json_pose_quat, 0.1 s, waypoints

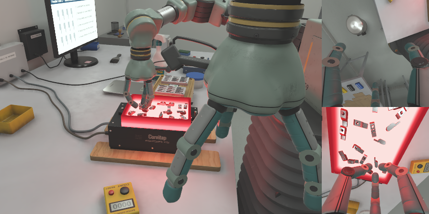R 568 -96 166, 0 0 -100, 29 96 0, 18, tips 0 -17 147, 15 9 146, -15 8 147. L 399 391 326, 0 0 -100, 0 -100 0, 142, tips 0 82 147, 71 -41 147, -71 -41 147. Base. Camera 477 626 517, 4 -89 -45, -100 -5 2
{"right": {"position": [0.568, -0.096, 0.166], "rotation": [0.000, -0.146, -0.989, 0.000], "gripper": 0.018, "thumb": [0.000, -0.017, 0.147], "index": [0.015, 0.009, 0.146], "middle": [-0.015, 0.008, 0.147]}, "left": {"position": [0.399, 0.391, 0.326], "rotation": [0.001, 1.000, 0.001, -0.001], "gripper": 0.142, "thumb": [0.000, 0.082, 0.147], "index": [0.071, -0.041, 0.147], "middle": [-0.071, -0.041, 0.147]}, "base": [0.000, 0.000, 0.000]}

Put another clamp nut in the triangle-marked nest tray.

{"right": {"position": [0.570, -0.091, 0.164], "rotation": [-0.002, -0.144, -0.990, -0.001], "gripper": 0.017}, "left": {"position": [0.399, 0.390, 0.326], "rotation": [0.000, 1.000, 0.000, -0.001]}, "base": [0.001, 0.001, -0.001]}
